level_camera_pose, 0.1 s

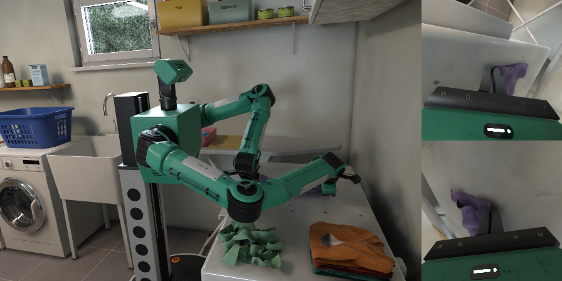R 428 534 1067, 15 79 60, -19 61 -77, 4. L 136 532 1138, 14 79 60, 18 -62 77, 6. Base. Camera 551, -2 26 97, 100 6 0
R607633517515579560481561423004 L534633534514579560518438577006 B500500500

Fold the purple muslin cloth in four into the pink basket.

R607633517514581558481559422017 L534633534514581558518441578017
